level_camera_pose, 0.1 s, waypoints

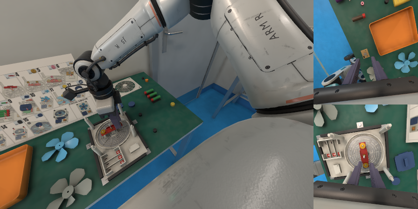R -171 385 263, 0 100 0, -30 0 95, 28. L -408 309 -57, 0 100 0, -36 0 93, 39. Base. Head -34 46. Camera 446, 0 72 70, 100 0 0
R457596316500600500470500595028 L398577236500600500464500593039 B500500500 E500500

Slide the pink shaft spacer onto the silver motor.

R457596316500600500412500548028 L398577236500600500463500593039 B500500499 E503500
